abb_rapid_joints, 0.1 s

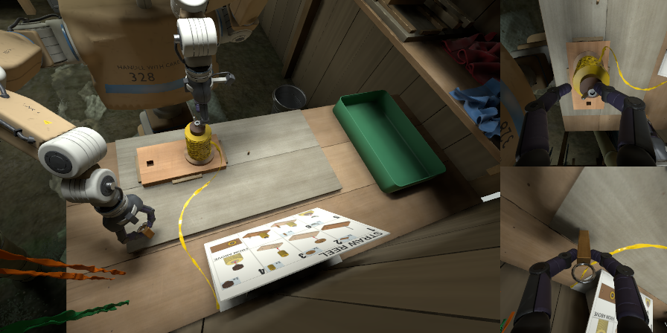R joints 120 16 -124 74 -57 25 30, 539 -191 892, 20 13 -97, -53 85 0, 13, tips 0 -15 146, 0 15 146. L joints 148 -1 -107 92 -68 54 0, 325 51 1035, -1 0 -100, 99 -10 -1, 34, tips 0 24 145, 0 -27 146. Torso joints 391. Base. Camera 743 -82 1558, -36 33 -87, 42 89 16
T_ROB_R: MoveAbsJ [120.3,16.1,-124.3,74.4,-57.3,25.3,30.2], vmax, fine, tool0;
T_ROB_R: g_MoveTo 13.4;
T_ROB_R: Set_thumb [0.0,-15.2,145.6];
T_ROB_R: Set_index [0.0,14.8,146.3];
T_ROB_L: MoveAbsJ [147.7,-1.3,-107.0,92.3,-68.4,53.7,-0.1], vmax, fine, tool0;
T_ROB_L: g_MoveTo 34.2;
T_ROB_L: Set_thumb [0.0,23.9,145.2];
T_ROB_L: Set_index [0.0,-26.8,146.5];
Set_torso [391.3];
Set_base [0.0,0.0,0.0];

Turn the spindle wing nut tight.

T_ROB_R: MoveAbsJ [120.3,16.2,-124.3,74.6,-57.3,25.3,30.2], vmax, fine, tool0;
T_ROB_R: g_MoveTo 0.5;
T_ROB_R: Set_thumb [0.0,6.6,134.7];
T_ROB_R: Set_index [0.0,-16.8,128.7];
T_ROB_L: MoveAbsJ [147.6,-4.9,-107.4,88.3,-68.2,54.6,-0.4], vmax, fine, tool0;
T_ROB_L: g_MoveTo 39.2;
T_ROB_L: Set_thumb [0.0,29.1,146.2];
T_ROB_L: Set_index [0.0,-27.1,146.5];
Set_base [0.2,-0.1,0.0];
